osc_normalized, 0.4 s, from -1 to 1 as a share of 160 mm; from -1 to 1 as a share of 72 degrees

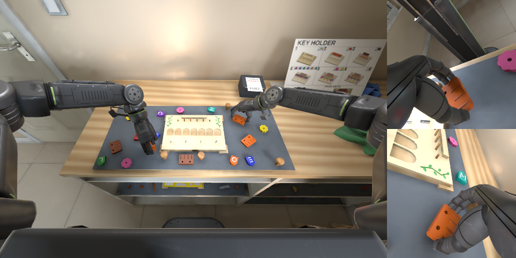R 576 -220 31, 0 -1 -100, 54 84 -1, 53, tips 13 7 105, 19 72 105, 5 72 105, -8 34 52, -18 33 47. L 412 182 60, 0 0 -100, 90 43 1, 53, tips 13 -7 105, 19 -73 105, 5 -72 105, -8 -34 51, -18 -33 46. Base. Head 0 54. Camera 127 0 565, 59 0 -81, 0 -100 0

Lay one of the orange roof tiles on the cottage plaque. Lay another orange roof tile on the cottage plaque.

[0.001, 0.007, -0.003, 0.000, 0.007, -0.266, 0.07, 0.000, 0.006, -0.005, 0.000, 0.000, 0.000, 0.000, 0.000, 0.000, 0.001, -0.001, -0.012, -0.004, 0.000, -0.010, 0.421, -0.569, 0.016, 0.001, -0.003, 0.434, 0.05, 0.000, 0.000, 0.000, 0.000, 0.000, 0.000, 0.000, 0.000, 0.000, 0.001, 0.001, -0.011, -0.001, -0.007, -0.011, 0.000, 0.000, 0.000, 0.000, 0.000]
